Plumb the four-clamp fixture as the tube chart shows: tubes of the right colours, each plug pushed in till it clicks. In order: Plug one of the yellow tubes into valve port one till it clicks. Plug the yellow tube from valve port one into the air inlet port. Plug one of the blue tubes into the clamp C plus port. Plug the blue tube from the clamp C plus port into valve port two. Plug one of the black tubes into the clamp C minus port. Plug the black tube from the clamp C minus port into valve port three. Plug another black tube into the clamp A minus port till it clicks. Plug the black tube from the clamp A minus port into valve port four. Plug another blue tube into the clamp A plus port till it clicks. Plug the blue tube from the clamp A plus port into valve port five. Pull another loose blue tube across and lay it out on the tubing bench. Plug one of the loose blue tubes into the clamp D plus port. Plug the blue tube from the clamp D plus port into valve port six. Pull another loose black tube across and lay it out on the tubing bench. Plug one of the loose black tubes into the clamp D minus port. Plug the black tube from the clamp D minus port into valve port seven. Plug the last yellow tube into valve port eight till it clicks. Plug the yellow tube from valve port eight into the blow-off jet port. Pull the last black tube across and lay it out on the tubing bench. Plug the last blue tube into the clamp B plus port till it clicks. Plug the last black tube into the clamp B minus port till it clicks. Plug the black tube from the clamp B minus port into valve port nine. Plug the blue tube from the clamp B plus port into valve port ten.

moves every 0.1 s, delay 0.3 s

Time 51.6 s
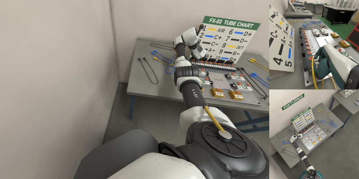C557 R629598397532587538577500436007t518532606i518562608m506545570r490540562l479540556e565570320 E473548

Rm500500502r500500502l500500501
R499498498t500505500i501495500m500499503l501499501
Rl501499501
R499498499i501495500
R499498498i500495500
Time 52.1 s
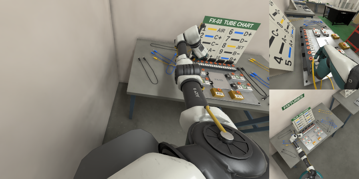C557 R629598397530588537578500437007t518531607i518562608m506544573r490540565l478540559e565569321 E473548

Ri500495500
Rt500496500i501495500
Ri501495499
Ri501495499
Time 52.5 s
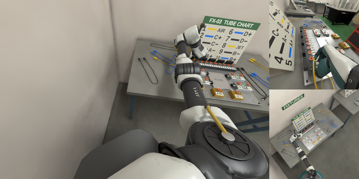C557 R628598398530588537578500437000t518536607i519556608m506543574r490540566l479539559e565568321 E473548

R499499497i500495499
R499500497t500505498i500496498m500500499
R499501498t501515493i502489492m500500497r500500498l500501498
R499503498t502522487i504483486r500500497
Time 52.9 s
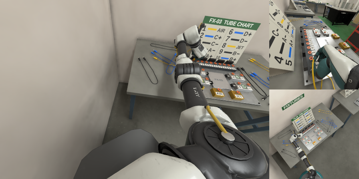C557 R628598398530588537578500437000t518533607i520551608m506543574r490540566l479539559e565568321 E473548

R499504498t503523485i505481484m500500497l501500497
R499506497m500500497r500500497l501500498
R499509497m500500497r500500497l501500498
R499511498m500500497r500500497l500500498
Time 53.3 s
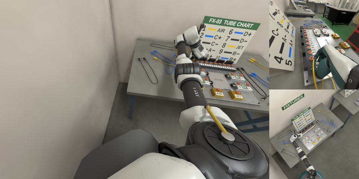C557 R629599398530588537578500437000t518536606i520549607m506544572r490540564l479540558e565568321 E473548

R500513498m500500497r500500497l500500498
R500511499t503522486m500500497l500500498
Rm500500497r500501497l500501498
Rm500500497l500501498
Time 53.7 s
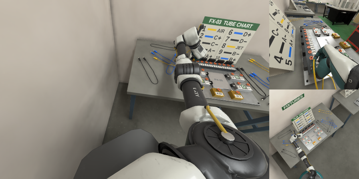C557 R629600398531587538578500437000t518537605i520549606m507544568r491540561l479540555e565568322 E473548

Rl500501498
Rm500501498r499501499
Rl500501499
R499509498t502522487
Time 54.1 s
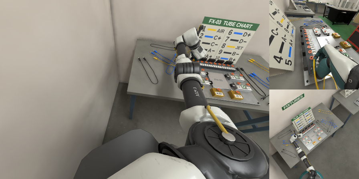C557 R629600399530587538578500437000t518537605i520549606m507544564r490541557l479541552e565567323 E473548

R499503498t502516492i503488491m500500502r500500501l500500501
R499497498499500500500t500503498i500504498m500500504r500499506l500499503
R499496498500500499500t499494501i498515501m500498508r500499505l501498507
R499495497t499491501i498516501m500499509
Rt500490503i498514502r500500502
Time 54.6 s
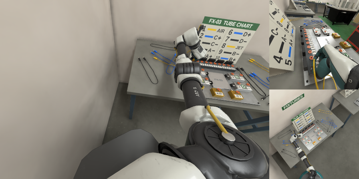C557 R629600398530588537578500437000t518537605i520550606m507545565r490541558l478541552e565567322 E473548

R499494496t500495501i499505501r500500502l500500502
R498492494t500499500i500500501r500500502
R495488492i500498500r500500502
R488479489499497501500t500501500r500500502
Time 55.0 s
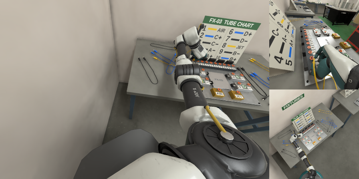C557 R629599398531587538578500437012t518528607i517567608m507543574r490540563l479539558e565569321 E473548

R482471489498492502500
R480470492496484503500
R481475498493477504500
R482479502491472504500
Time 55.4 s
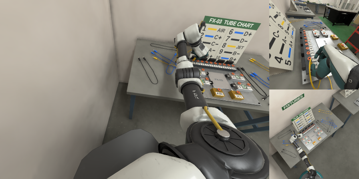C557 R626593395529588538579500439011t517528607i517565608m507543574r490540565l479539559e567573319 E473548

R480481504491471503500
R478484505491471502500
R476486506491471502500
R475489507491472501500
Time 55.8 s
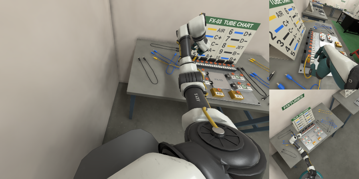C557 R616583396511593535596499473011t518529607i517565608m507543574r490540566l479539559e573576315 E473548

R473491508491472500500
R471493508491471499500
R471494508492471498500
R470496508492472497500
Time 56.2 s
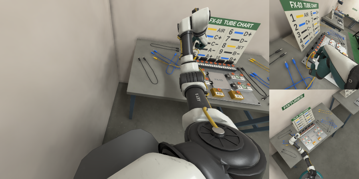C557 R607580398498597525600500508011t518529607i517565608m507543574r490540566l479539559e573576315 E473548

R469497509492472496500
R468497509493472495500
R468497509493472494500
R467498509494471494500
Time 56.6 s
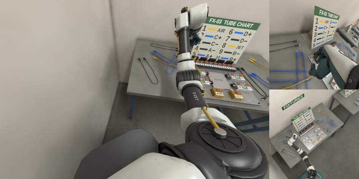C557 R595579402494599511588500547011t518529607i517565608m507543574r490540566l479539559e569575317 E473548

R467498509494471493500
R466498509495471492500
R466498509496472492500
R467498509497472492500
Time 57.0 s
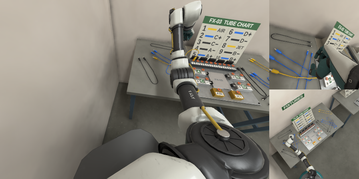C557 R582578406500600500563500578011t518529607i517565608m507543574r490540566l479539559e562575319 E473548

R467498508498472492500
R466498508499471491500
R467498508499472491500
R470498508500474491500
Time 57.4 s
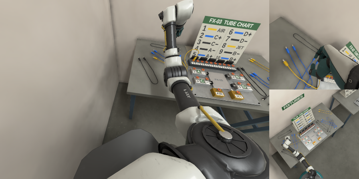C557 R569578410513599497527500596011t518529607i517565608m507543574r490540566l479539559e554574321 E473548

R473498507501476493500
R478498505501481494500
R483498503501486496500
R490498501501492498500
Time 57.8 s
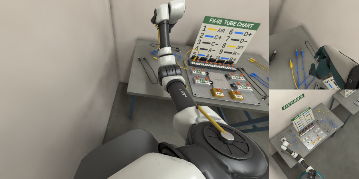C557 R556578414527596504485500599011t518529607i517565608m507543574r490540566l479539559e546574323 E473548

hold
hold
hold
hold
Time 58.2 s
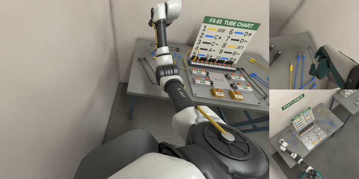C557 R551578416530595509471500596011t518529607i517565608m507543574r490540566l479539559e544574323 E473548

hold
R500498499
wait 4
B498498502
B496495504
B494492506
B492489507
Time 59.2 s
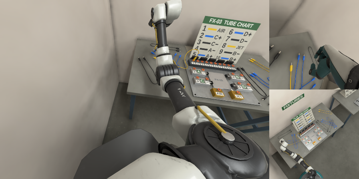C557 R551578416529595509472500596011t518529607i517565608m507543574r490540566l479539559e544574323 E473548

B490487509
B488484511
B486482513
B484479515
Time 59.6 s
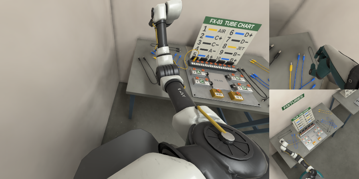C557 R552578416529595509472500596011t518529607i517565608m507543574r490540566l479539559e545574323 E473548

R500498498 B483477516
B481474518
B479473519
B478471520
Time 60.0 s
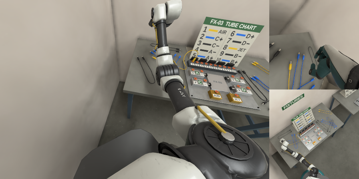C557 R552578416530595509472500596011t518529607i517565608m507543574r490540566l479539559e546574323 E473548

B477468522
B475466524
B474465525
B473463525
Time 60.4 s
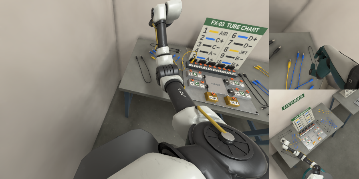C557 R552578416530595509472500596011t518529607i517565608m507543574r490540566l479539559e546574323 E473548

B472462526
B471461527
B470460528
B470459529
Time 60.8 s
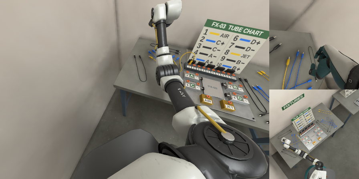C557 R552578416529595509472500596011t518529607i517565608m507543574r490540566l479539559e546574323 E473548

B469457530
B468457530
B468457530
B468456531
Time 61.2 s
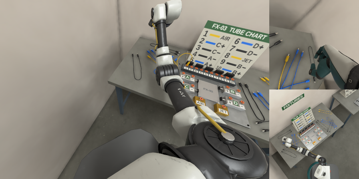C557 R552578416530595509472500596011t518529607i517565608m507543574r490540566l479539559e546574323 E473548

B468456531
B468456531
B468456531
B468456530
